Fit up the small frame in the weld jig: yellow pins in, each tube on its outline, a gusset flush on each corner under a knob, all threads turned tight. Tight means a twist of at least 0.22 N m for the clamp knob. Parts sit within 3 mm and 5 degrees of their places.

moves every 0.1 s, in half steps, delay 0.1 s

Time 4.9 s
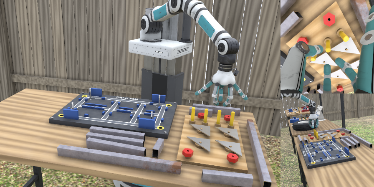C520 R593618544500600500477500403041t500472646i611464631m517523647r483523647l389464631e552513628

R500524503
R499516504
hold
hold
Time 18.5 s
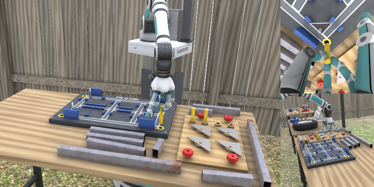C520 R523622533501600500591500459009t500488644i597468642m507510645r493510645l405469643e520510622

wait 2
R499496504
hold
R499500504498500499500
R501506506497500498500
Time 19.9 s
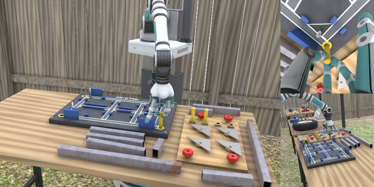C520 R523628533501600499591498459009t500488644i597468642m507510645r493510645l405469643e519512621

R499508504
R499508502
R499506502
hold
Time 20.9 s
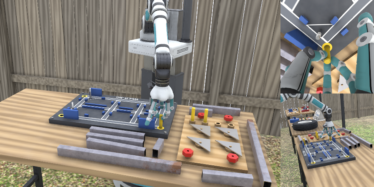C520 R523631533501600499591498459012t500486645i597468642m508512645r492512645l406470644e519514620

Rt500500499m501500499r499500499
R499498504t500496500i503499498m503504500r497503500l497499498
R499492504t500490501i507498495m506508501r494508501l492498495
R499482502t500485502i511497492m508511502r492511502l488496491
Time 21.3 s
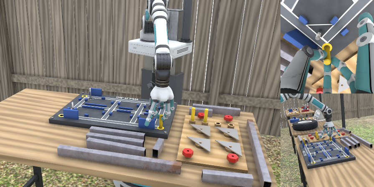C520 R523631533501600499591498459018t500483644i598468641m510514645r490514645l404469643e519513620

R499470502t500490501i511497491m506508501r494508501l491497493
R500448503t500496501m503504501l489496491
R507430505499502502500l491497492
R538430512499512502500i505498495r499501501
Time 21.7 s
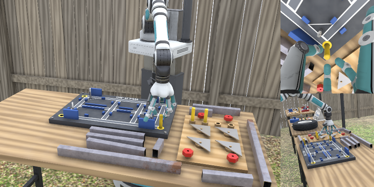C520 R523623533501600499591498459040t500472646i607465634m516522646r484523646l395466636e520507623

R571444524500522500500l494498494
R595464528501532498500l495499495
R606480531503540500500
R607492532502544501500i502499498l498499498
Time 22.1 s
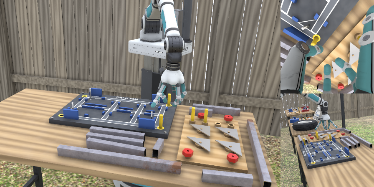C520 R540613537501600499581498442041t500472646i609465633m516523647r483523647l392465633e529501628

R607500532502546501500i502499498l498499498
R607506532500546500500
R606512531500542500500i504499496
R592520529501534498500
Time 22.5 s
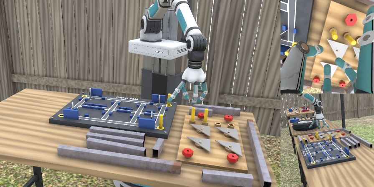C520 R564613543499600499557500418041t500472646i608465633m516523647r483523647l392465634e540501630

R574528523501524498500
R543530516500512500500i502499498
R517528507
R500516503
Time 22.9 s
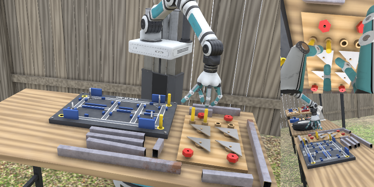C520 R578621547499600500544500410041t500472646i608465633m516523647r483523647l392465634e546506629

Ri504499496
hold
hold
R500506503501500498500t500501500i505499496m499499500r502498500l495498495
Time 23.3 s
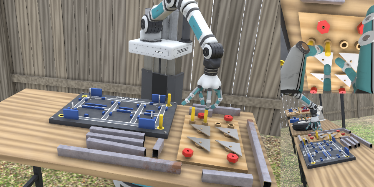C520 R577621547499600500544500410041t500472646i608465633m516523647r483523647l392465634e546506629

R502516501t500505500m497496500r504495500
R502522501t500508500m495493500r505493499
R500522503t500510500m494491500r506491499l496499496
R499520504498500499500t500511500m493490500r507490500
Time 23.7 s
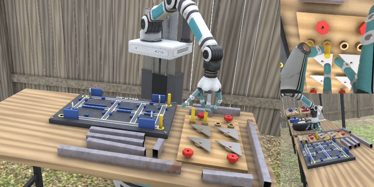C520 R578626547500600501544501410029t500478646i611464631m513518647r487518647l391464633e546509628

R499516502t500504498i501499499m498497498r502497498
R498508503t500514492i499500501m492489493r508489493l499500499
Rt500499500i501499499m498498500r500499500l496499496
Rt500507497m496494497r504494497l497499497
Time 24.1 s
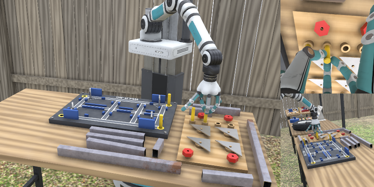C520 R578629547500600500544500410011t500487644i611464631m508511645r492511645l392465633e546510627

Rt500518489i498501502m490486490r510486490l499500499
Rt500529478i494502505m484479480r516479481l502501502
Ri492503506m485479481l504501504
Ri494502505r516479482l505501504
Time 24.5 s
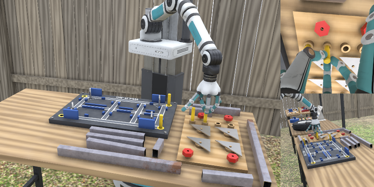C520 R578629547500600500544500410009t500488645i608465634m507510645r492511645l394466635e546510627

Ri494502505
R500496503i494502504l504501503
R500486503i494502504
R500470503
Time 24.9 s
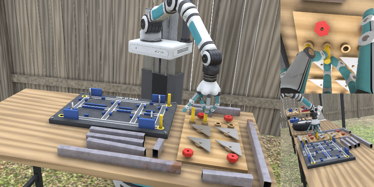C520 R578629547500600500544500410009t500488644i600468640m507510645r492511645l399467639e546510627

R499444502t500526480i495502503m485478481r515479482
R494422505
R474410516501502498500
R451412527501504498500i496501502
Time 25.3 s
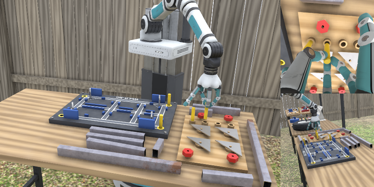C520 R577616547501600500544500410009t500488644i595469643m507510645r492510645l400467640e543500632

R425432540500508500500
R404456552500512500500
R396470556502518501500i497501501
R395476558502522501500
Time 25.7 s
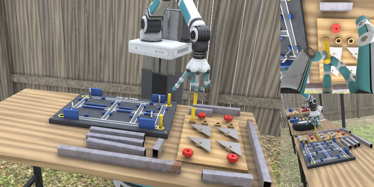C520 R559603557501600500537499407009t500488644i592470644m507510645r492510645l400467640e533485642

R395482558502522501500
R393484557500522500500
R393486557499524502500
R393488557500524503500
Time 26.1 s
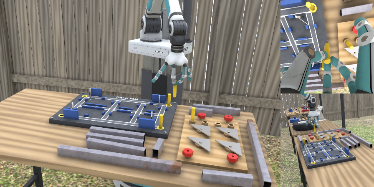C520 R536600569502600500520499402009t500488644i590471645m507510645r492510645l400467640e523475652

R393492557502522501500
R393492557502522501500
R393494557502524501500
R393494557502524501500
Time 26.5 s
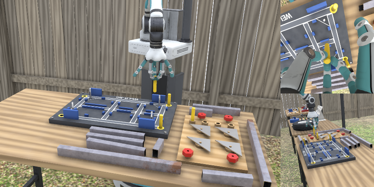C520 R512598581501600500503500400009t500488644i590471645m507510645r492510645l400467640e514470661

R393496557499522502500
R393498557499522502500
R394500560502524501500
R392500558502524501500
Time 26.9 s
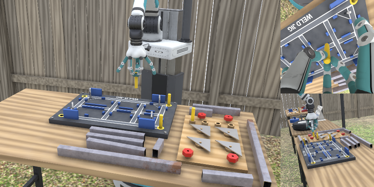C520 R486598595501600500482500402009t500488644i590471645m507510645r492510645l400467640e507467668

R392502556500522503500
R393504557500522503500
R393506557502524501500
R393508557500524500500
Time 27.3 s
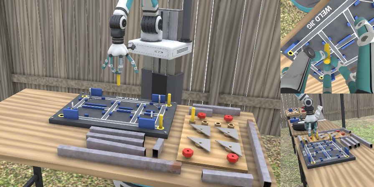C520 R465599606501600500468500405009t500488644i590471645m507510645r492510645l400467640e499467671

R393510557499522502500
R393512557500522503500
R395516555502520501500
R396520553502518501500i499500500m486477480
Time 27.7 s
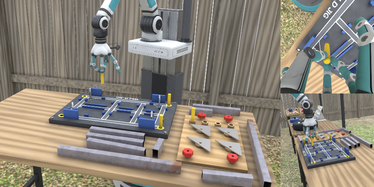C520 R442602618501600499452500412009t500488644i590471645m507510645r492510645l400467640e489469673

R399532553500514503500
R406544549500508503500
R438562532
R472572515
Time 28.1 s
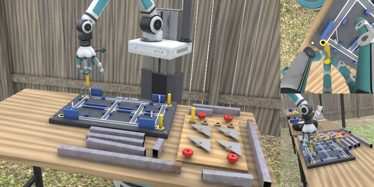C520 R420611629501600500444500417009t500488644i589471645m507510645r492510645l400467640e475476671

R495560504
R502538501
R503516500
hold
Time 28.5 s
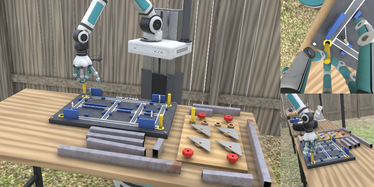C520 R419623630500600500444500417009t500488644i589471645m507510645r492510645l400467640e470481668

hold
R500498503
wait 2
R502498501
R503498500
hold
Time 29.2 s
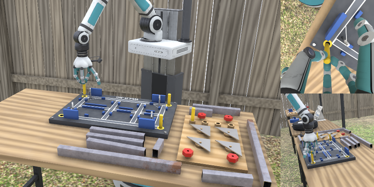C520 R419623629500600500444500417009t500488644i589471645m507510645r492510645l400467640e470481668

hold
R500498503
hold
R500500503
R499504502497500500500
R497508500
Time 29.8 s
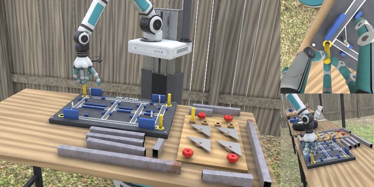C520 R419623629500600500444500417009t500488644i589471645m507510645r492510645l400467640e470481668

R499508502
R499508502
R500510503
R500510503
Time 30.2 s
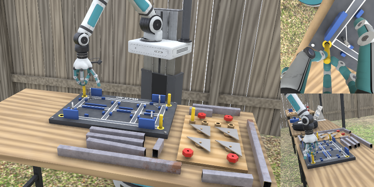C520 R418626629500600499444499417009t500488644i589471645m507510645r492510645l400467640e469483667

R500508503
R502508501t499526481m485477479
R502510501
R500510503
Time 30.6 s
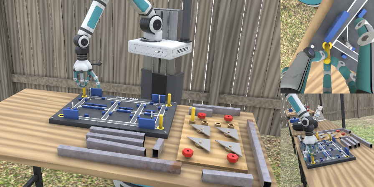C520 R418628629500600499444499417009t500488644i589471645m507510645r492510645l400467640e467484666

R500508503
R502506501
R502504501
hold
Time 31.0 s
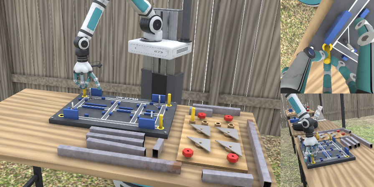C520 R419630629500600499444499417009t500488645i589471645m507510645r492510645l400467640e467485665

hold
R500502503t500514492m492487491r508489493
Rt500501500m500499500r500499500
Rt500499500m500501500r500501500
R500504503
Rt500500499m500500499r500500499
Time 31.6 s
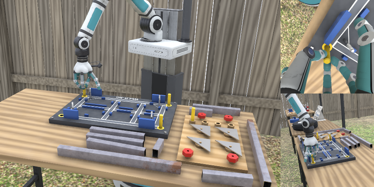C520 R418631629500600499444499417013t500485645i589471645m508512646r492512646l400467640e466485665

Rt500499499i502499499m501501499r499501499l499500499
R502498501t500495500i504499498m504505500r496504500l498499498
R502494501t500489501i514496493m507510501r493509501l495498496
R500480503t500487501i516495491m508510501r493510501l488496491
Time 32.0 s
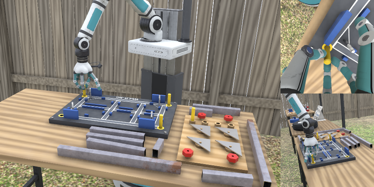C520 R418631629500600499444499417023t500480645i594470643m511516645r489516645l401468641e467485665

R502464501t500492501i513496492m505507501r495507501
R506438499i511496492r497504501l492498494
R516420494i508497493
R550426474500502500500l496499497
